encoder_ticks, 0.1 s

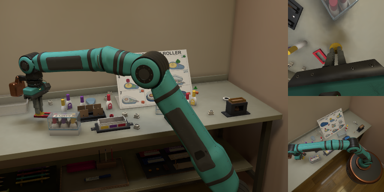R joints -32 29 68 0 82 0, 810 472 79, 0 0 -100, -54 84 0, 11. Camera -516 823 661, 76 -54 -37, -58 -81 -1
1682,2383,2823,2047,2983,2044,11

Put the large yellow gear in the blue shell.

1697,2333,2855,2047,3002,2023,0
